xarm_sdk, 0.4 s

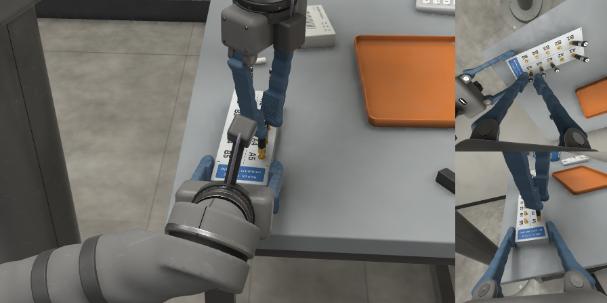R 404 -22 24, -28 86 -42, 95 31 0, 69. L 415 17 84, 0 0 -100, 25 97 0, 13. Camera 694 -627 604, -35 69 -63, 90 45 -1
right.set_servo_cartesian([403.8, -21.8, 23.7, -179.8, -65.1, 107.8])
right.set_gripper_position(472)
left.set_servo_cartesian([414.7, 17.0, 84.0, 179.7, 0.0, 165.7])
left.set_gripper_position(90)

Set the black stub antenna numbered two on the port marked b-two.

right.set_servo_cartesian([403.8, -21.9, 23.7, -179.9, -65.0, 108.0])
right.set_gripper_position(405)
left.set_servo_cartesian([414.7, 16.9, 84.3, 180.1, 0.0, 105.2])
